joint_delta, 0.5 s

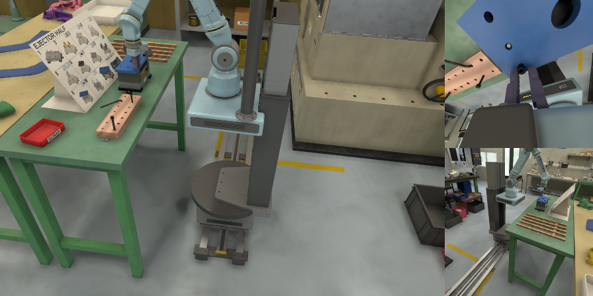R joints -6 21 -2 127 -8 37 10, 447 35 947, 1 1 -100, -28 -96 -1, 15. Torso joints 515. Base. Camera -91 1323 1597, 8 -77 -63, -99 -14 4

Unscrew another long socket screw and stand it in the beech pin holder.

R502510499481495511495500 B500500500
